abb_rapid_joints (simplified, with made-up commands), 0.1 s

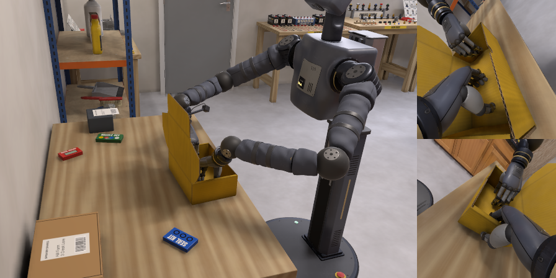R joints 54 29 -63 76 89 -67 -59, 544 -76 30, 1 2 -100, -4 100 2, 4, tips 16 39 122, 22 57 124, 4 58 123, -12 59 120, -27 60 109. L joints 52 40 -70 93 74 -49 -34, 535 98 17, 15 3 -99, -25 97 -1, 58, tips 12 -14 124, 20 -89 125, 4 -85 125, -13 -86 122, -27 -88 109. Torso joints 681. Base. Camera 928 1199 778, -30 -84 -45, -95 32 4
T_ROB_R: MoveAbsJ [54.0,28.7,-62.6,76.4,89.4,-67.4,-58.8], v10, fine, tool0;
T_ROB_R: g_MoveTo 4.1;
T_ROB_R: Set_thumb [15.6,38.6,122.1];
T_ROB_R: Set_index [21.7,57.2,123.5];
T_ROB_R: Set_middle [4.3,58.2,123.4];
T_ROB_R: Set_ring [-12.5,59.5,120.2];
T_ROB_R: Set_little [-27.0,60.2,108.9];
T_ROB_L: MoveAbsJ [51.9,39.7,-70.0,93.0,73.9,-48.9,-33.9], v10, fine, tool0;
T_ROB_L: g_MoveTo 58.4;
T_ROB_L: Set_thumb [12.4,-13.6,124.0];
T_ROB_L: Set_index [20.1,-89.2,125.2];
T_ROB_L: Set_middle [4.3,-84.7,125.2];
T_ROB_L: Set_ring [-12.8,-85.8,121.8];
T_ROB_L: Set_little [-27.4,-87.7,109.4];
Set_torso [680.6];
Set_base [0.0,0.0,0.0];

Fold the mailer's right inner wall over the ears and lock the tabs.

T_ROB_R: MoveAbsJ [50.3,32.0,-61.4,82.8,85.4,-59.3,-60.6], v300, fine, tool0;
T_ROB_R: g_MoveTo 0.0;
T_ROB_R: Set_thumb [13.0,51.1,117.6];
T_ROB_R: Set_index [20.7,52.2,122.0];
T_ROB_R: Set_middle [4.3,54.7,121.9];
T_ROB_R: Set_ring [-12.4,57.5,119.5];
T_ROB_R: Set_little [-27.1,59.8,108.8];
T_ROB_L: MoveAbsJ [51.0,39.4,-70.5,90.8,74.8,-48.4,-36.1], v150, fine, tool0;
T_ROB_L: g_MoveTo 59.8;
T_ROB_L: Set_thumb [14.9,-9.5,124.7];
T_ROB_L: Set_index [20.8,-84.7,125.7];
T_ROB_L: Set_middle [4.3,-84.2,125.2];
T_ROB_L: Set_ring [-12.7,-86.0,121.8];
T_ROB_L: Set_little [-27.4,-88.2,109.6];
Set_torso [679.4];
